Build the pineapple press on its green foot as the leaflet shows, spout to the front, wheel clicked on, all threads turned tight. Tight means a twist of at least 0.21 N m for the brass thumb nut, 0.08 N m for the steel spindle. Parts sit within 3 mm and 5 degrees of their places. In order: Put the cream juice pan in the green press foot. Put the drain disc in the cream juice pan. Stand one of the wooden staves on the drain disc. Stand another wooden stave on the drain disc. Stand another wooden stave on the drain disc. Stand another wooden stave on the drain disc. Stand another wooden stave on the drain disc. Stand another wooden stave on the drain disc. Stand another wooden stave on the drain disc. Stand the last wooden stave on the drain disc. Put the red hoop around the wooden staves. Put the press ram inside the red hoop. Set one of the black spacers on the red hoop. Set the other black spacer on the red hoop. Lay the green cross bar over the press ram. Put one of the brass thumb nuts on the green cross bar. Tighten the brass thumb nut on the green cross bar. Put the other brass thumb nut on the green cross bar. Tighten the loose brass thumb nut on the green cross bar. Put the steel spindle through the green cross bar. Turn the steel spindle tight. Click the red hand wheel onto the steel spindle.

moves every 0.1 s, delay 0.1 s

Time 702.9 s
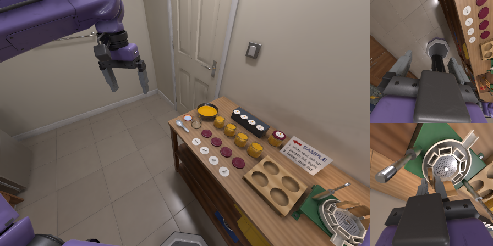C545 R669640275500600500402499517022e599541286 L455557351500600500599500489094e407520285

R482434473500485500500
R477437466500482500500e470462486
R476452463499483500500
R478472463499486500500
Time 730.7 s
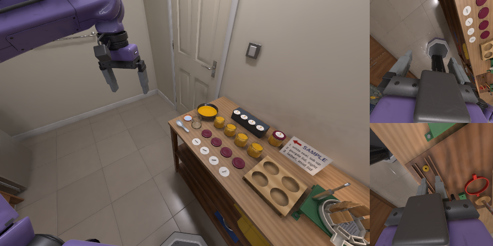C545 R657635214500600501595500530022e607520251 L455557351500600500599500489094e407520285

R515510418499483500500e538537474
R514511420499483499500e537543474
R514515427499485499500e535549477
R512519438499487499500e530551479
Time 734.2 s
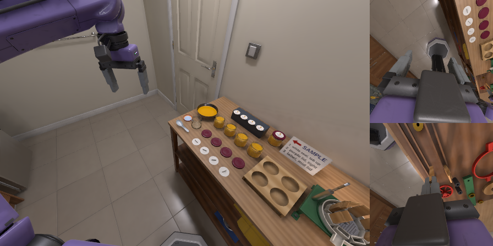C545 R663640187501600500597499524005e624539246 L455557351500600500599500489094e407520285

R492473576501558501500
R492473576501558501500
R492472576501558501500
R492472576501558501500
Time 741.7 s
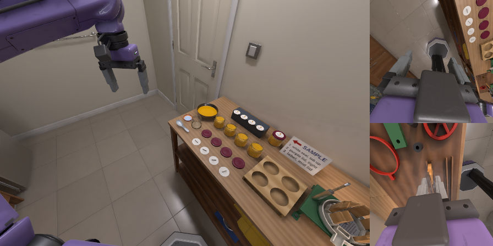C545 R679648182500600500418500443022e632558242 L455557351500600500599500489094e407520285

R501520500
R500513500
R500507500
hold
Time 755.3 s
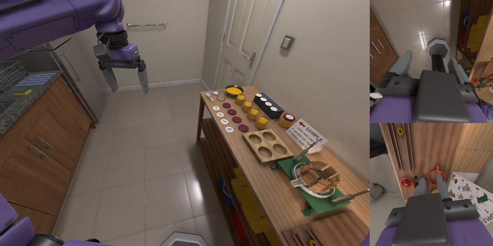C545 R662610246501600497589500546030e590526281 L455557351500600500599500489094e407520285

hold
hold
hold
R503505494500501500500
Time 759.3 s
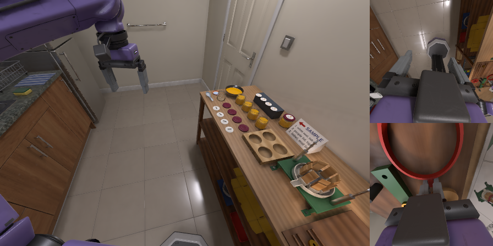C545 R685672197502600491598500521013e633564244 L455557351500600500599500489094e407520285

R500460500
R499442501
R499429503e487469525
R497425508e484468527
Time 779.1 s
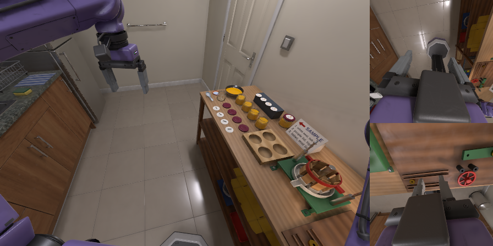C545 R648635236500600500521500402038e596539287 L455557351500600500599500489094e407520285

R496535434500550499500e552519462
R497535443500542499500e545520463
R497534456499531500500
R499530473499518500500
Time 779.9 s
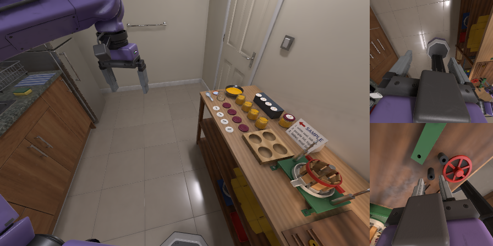C545 R646656206499600499446499416038e621550268 L455557351500600500599500489094e407520285

hold
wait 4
R501500500
hold
hold
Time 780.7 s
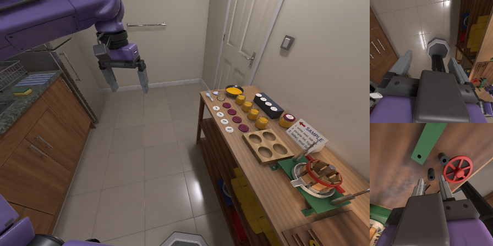C545 R646656206500600499447499415038e621550268 L455557351500600500599500489094e407520285

hold
R500506500
R500513500501500499500
R500521500
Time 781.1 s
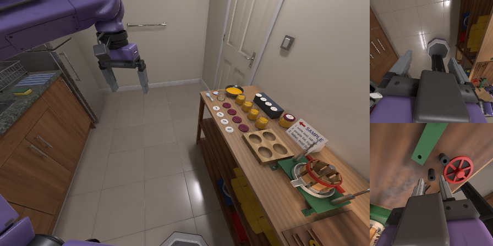C545 R647657206500600499447499415038e621550268 L455557351500600500599500489094e407520285

R500524500
R500523500
R501517500
R500510500
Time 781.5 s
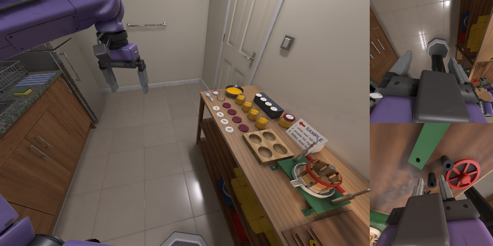C545 R647665206500600500447500415038e624553265 L455557351500600500599500489094e407520285

hold
hold
R500500500500500500462
hold
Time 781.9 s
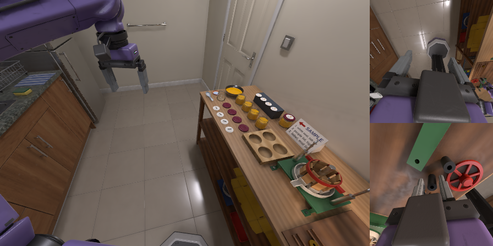C545 R647667206500600500447500415035e625554263 L455557351500600500599500489094e407520285

hold
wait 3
R500491500
R500480500
R500460505500499500500e484484520
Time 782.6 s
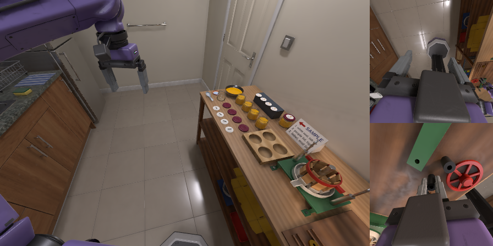C545 R647666206500600500447500415021e624553264 L455557351500600500599500489094e407520285

R499447513500496500500
R500443531500486500500
R500449549500476500500
R501457563500468501500e447476543
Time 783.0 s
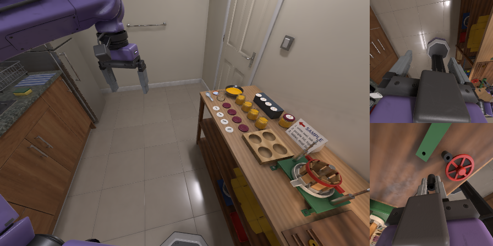C545 R647649213501600500454501411021e613544276 L455557351500600500599500489094e407520285

R501461569500465501500e443480540
R500463570500463501500e442483534
R500464571501463501500e443483526
R500464571501463501500e445484519
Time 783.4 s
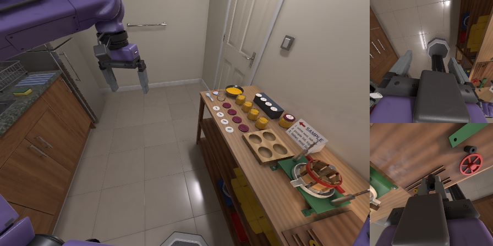C545 R647635236501600500494500400021e592538288 L455557351500600500599500489094e407520284

R500463571501463501500e448486513
R500463572500463500500e452488509
R501463572500463500500e458489505
R501464572500463500500e465490501
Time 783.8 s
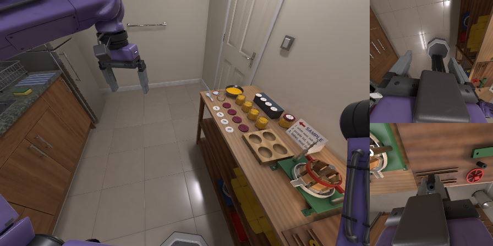C545 R647623257500600500532500405021e579534292 L455557351500600500599500489094e407520285

R501464572501464501500e473491498
R500466573501464501500e480493498
R501469573501464500500e487495498
R501474575501463500500e494498499
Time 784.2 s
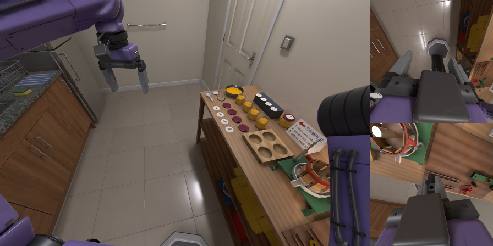C545 R648611282500600500569500428021e568531292 L455557351500600500599500489094e407520285

R501479577501463500500e501501501
R501484578500462500500e508505503
R501488579500462500500e514508504
R501490579501463500500e521512505
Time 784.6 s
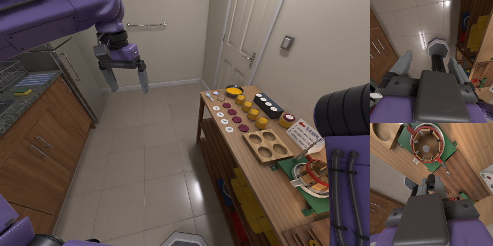C545 R648602312500600499596500471021e569532293 L455557351500600500599500489094e407520285

R501492577501464500500e526515505
R501498569501469500500e528520506
R501505558501475500500e528522506
R501512538502485500500e520520507
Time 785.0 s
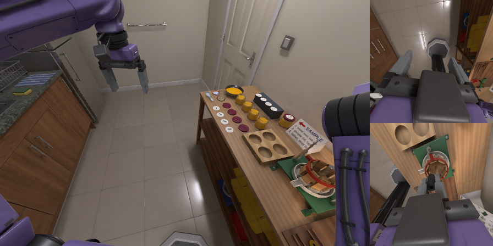C545 R648600335500600499600500508021e575536294 L455557351500600500599500489094e407520285

R501515521
R501513507501498500500
hold
hold
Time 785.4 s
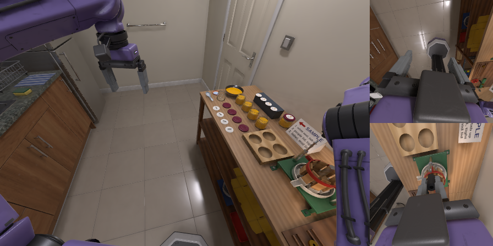C545 R648604345500600500598500521021e580542296 L455557351500600500599500489094e407520284

hold
hold
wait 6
R499500501
R498501502
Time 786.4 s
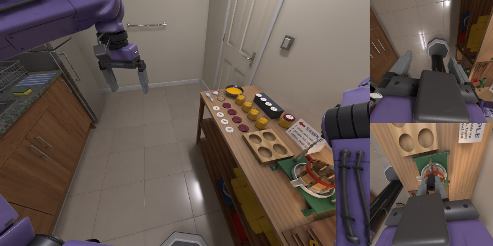C545 R648605345500600500598500521021e580542296 L455557351500600500599500489094e407520285

R497503503
R498504502
R499506501
R500506500
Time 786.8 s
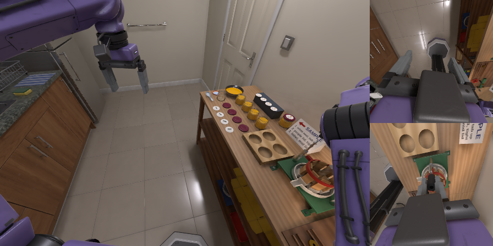C545 R647606346500600500598500521021e580543297 L455557351500600500599500489094e407520285

R500507500
R500506500
R500507500
R500507500
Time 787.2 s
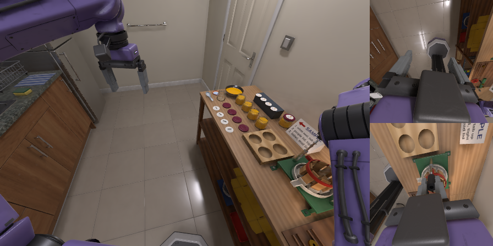C545 R647608346500600500598500521021e580544297 L455557351500600500599500489094e407520285

R500507500
R500506499
R500506499
R500506500
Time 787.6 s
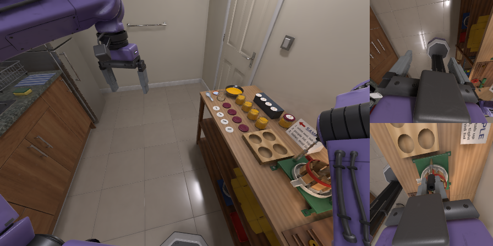C545 R647611346500600500598500522021e580545297 L455557351500600500599500489094e407520285

R499507500
R500507500
R500507500
R500507500
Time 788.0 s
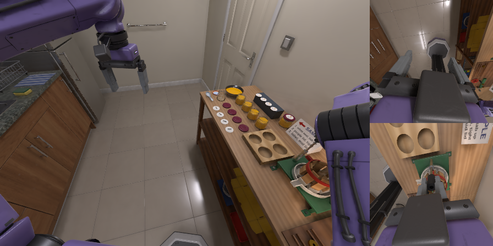C545 R647613346500600500598500521021e580545298 L455557351500600500599500489094e407520285

R500507500
R499507500
R499506500
R500506500
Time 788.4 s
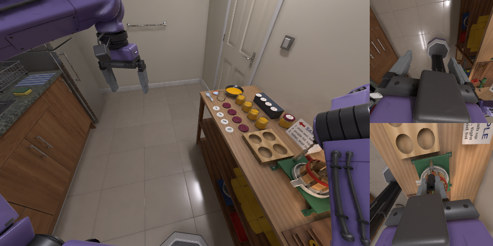C545 R647615346500600500598500521021e580546298 L455557351500600500599500489094e407520285

R500505500
hold
hold
R500505500500500501500
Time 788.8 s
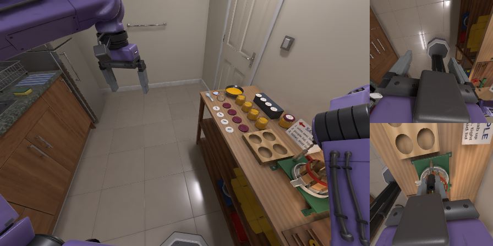C545 R648616346500600500598499522021e580547299 L455557351500600500599500489094e408520285

hold
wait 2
R501506500
R501507500
R501507501
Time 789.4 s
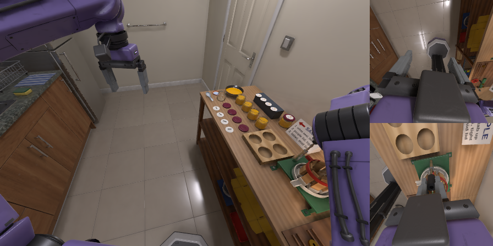C545 R648616346500600501598500522021e580547299 L455557351500600500599500489094e408520285

R500507501
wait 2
R500507500
hold
R500507499
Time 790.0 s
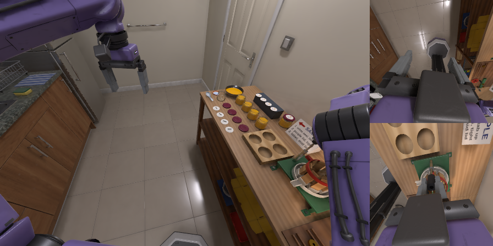C545 R648616347500600501598499522021e580547299 L455557351500600500599500489094e408520285

R501507499
R501507500
hold
hold
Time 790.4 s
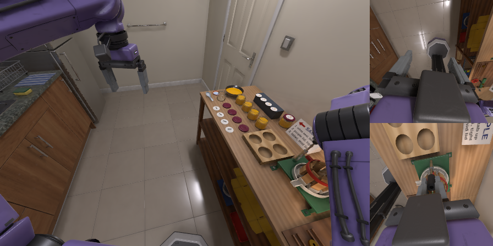C545 R648616346500600501598500522021e580546299 L455557351500600500599500489094e408520285

hold
hold
R500508500499500501500
R500509500
R500510500
R500512500499500502500
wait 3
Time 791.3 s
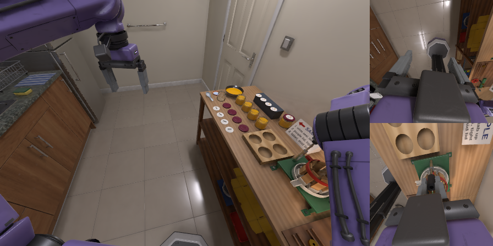C545 R648616347500600501598500522021e581547299 L455557352500600500599500489094e408520285

R501513500
R501514500
hold
hold
R500514500
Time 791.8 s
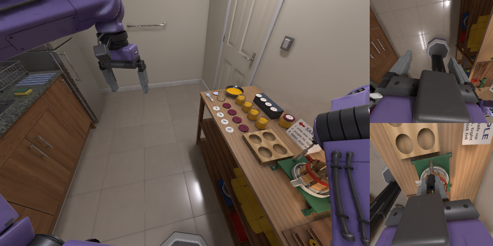C545 R648616347500600501598500522021e582547299 L455557352500600500599500489094e408520285

Re498507503
hold
R500514499
hold
R501514499
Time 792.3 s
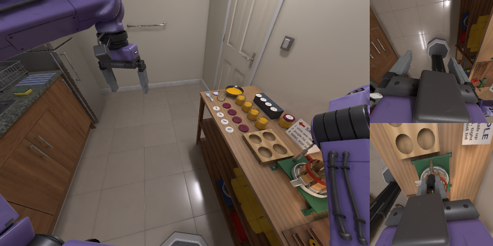C545 R648616347500600501598500522021e581548300 L455557352500600500599500489094e408520285

hold
R501514500
hold
R500514500
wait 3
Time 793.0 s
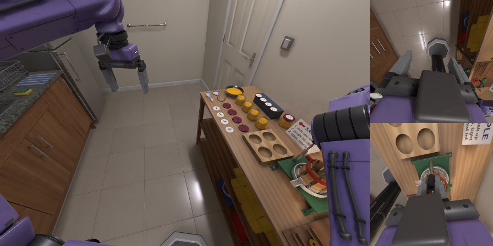C545 R648616347500600501598500522021e581548300 L455557352500600500599500489094e408520285

hold
R500516500
R500517500498501502500
R500518500
R500519500
R500519499
hold
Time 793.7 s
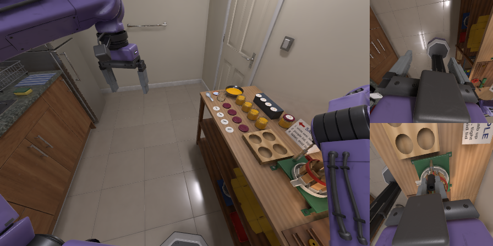C545 R648616347500600500598500521021e581548300 L455557352500600500599500489094e408520286

hold
hold
hold
R499507500
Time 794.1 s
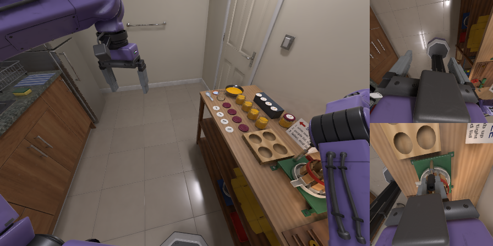C545 R647621345498600498598502521021e580549299 L455557351500600500599500489094e407520284

R499516500501500499500
R500527500
R500530501501499500500
R500525501
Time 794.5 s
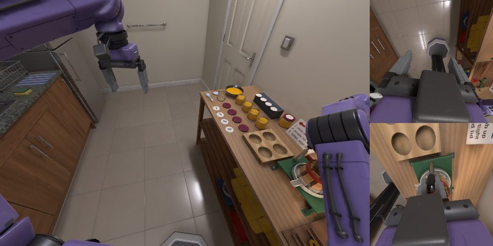C545 R647628346499600499598501521021e580553300 L455557351500600500599500489094e407520285

R500516500
R499508500
R500503500500500500513
R500501500
